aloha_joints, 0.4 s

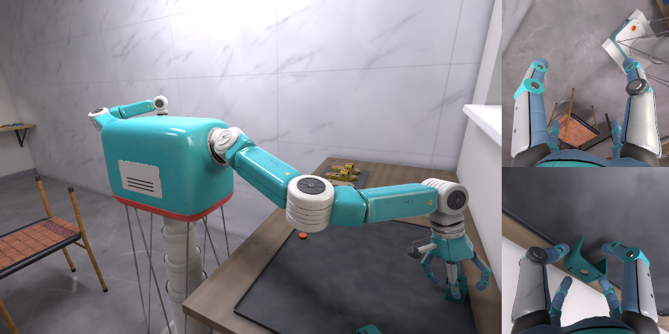R joints -49 64 54 72 67 -78 -43, 29 -857 41, -1 -28 -96, 99 -12 3, 65, tips 0 -39 123, 39 0 123, 0 39 123, -39 0 123. L joints 47 90 -26 126 -76 101 -39, 340 376 187, 0 0 -100, 0 -100 0, 126, tips 0 73 123, 73 0 123, 0 -73 123, -73 0 123. Torso joints 405. Base. Camera -613 -705 509, 81 48 -33, 50 -87 -5
[0.825, 1.566, -0.453, 2.197, -1.332, 1.758, -0.684, 1.00, 0.000, 0.073, 0.123, 0.073, 0.000, 0.123, 0.000, -0.073, 0.123, -0.073, 0.000, 0.123, -0.856, 1.112, 0.937, 1.250, 1.174, -1.361, -0.752, 0.52, 0.000, -0.039, 0.123, 0.039, 0.000, 0.123, 0.000, 0.039, 0.123, -0.039, 0.000, 0.123, 0.405, 0.000, 0.000, 0.000]

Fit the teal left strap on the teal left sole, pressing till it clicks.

[0.825, 1.566, -0.453, 2.197, -1.332, 1.757, -0.684, 1.00, 0.000, 0.073, 0.123, 0.073, 0.000, 0.123, 0.000, -0.073, 0.123, -0.073, 0.000, 0.123, -0.843, 1.105, 0.918, 1.247, 1.163, -1.347, -0.750, 0.49, 0.000, -0.035, 0.123, 0.035, 0.000, 0.123, 0.000, 0.035, 0.123, -0.035, 0.000, 0.123, 0.405, 0.000, 0.000, 0.000]
